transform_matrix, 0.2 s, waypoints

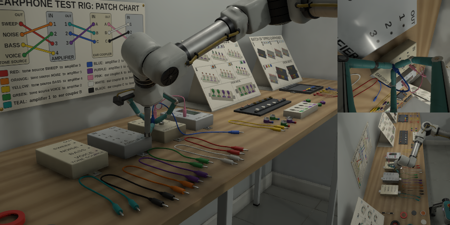R 711 -201 27, 34 -50 -80, 45 -66 60, 9, tips 0 -11 163, 9 4 165, -10 5 165. Base. Camera 68 509 318, 62 -75 -25, -77 -64 0
matrix: 0.828 0.446 0.340 0.711 0.561 -0.664 -0.495 -0.201 0.005 0.601 -0.799 0.027; gripper: 0.009; thumb: 0.000 -0.011 0.163; index: 0.009 0.004 0.165; middle: -0.010 0.005 0.165
base: 0.000 0.000 0.000

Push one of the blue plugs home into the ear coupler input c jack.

matrix: 0.828 0.456 0.326 0.709 0.561 -0.676 -0.478 -0.200 0.002 0.579 -0.816 0.027; gripper: 0.021; thumb: 0.000 -0.017 0.168; index: 0.015 0.008 0.168; middle: -0.014 0.008 0.168
